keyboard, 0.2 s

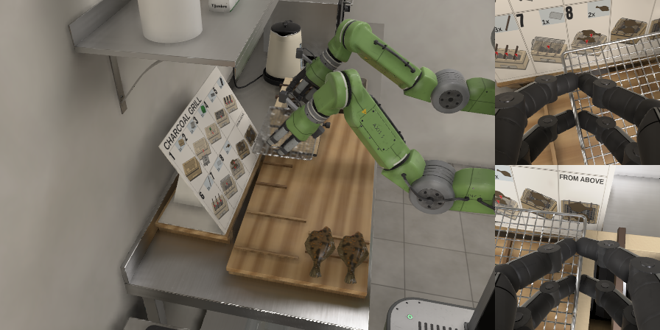R 115 721 1208, -62 79 5, 10 1 100, 0, tips 18 -7 146, 18 6 146, -18 5 145, -18 -6 145. L 61 719 983, -55 79 29, 47 0 88, 0, tips 18 7 146, 18 -6 146, -18 -7 145, -18 6 145. Base. Camera 1866, -1 62 78, 100 2 0

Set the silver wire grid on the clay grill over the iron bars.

R> d11 f1 w42 index 0 -1 1 L> d10 f1 w42 middle 0 1 1
